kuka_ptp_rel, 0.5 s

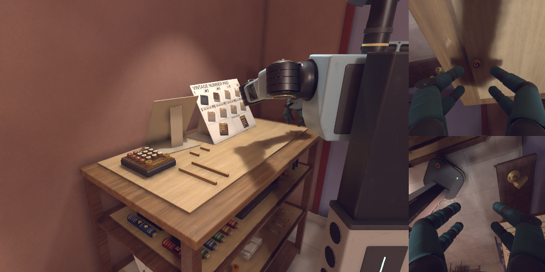R joints 122 59 -108 118 -69 99 -69, 382 -239 218, -12 -9 -99, 58 -81 0, 49, tips 19 -32 131, 19 32 131, -19 32 131, -19 -32 131. L joints 71 13 -71 75 -113 85 96, 554 -9 82, 15 -19 -97, 77 63 0, 40, tips 19 28 131, 19 -28 131, -19 -28 131, -19 28 131. Torso joints 744. Base. Camera -647 465 418, 95 0 -33, 0 -100 0

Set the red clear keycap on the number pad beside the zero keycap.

R: PTP_REL {A1 -0.01, A2 0.05, A3 -0.01, A4 0.00, A5 -0.02, A6 0.00, A7 -0.05}
R: GRIP(48.1)
L: PTP_REL {A1 -0.62, A2 -2.18, A3 -0.79, A4 -3.64, A5 -0.69, A6 -1.87, A7 -1.08}
L: GRIP(39.7)
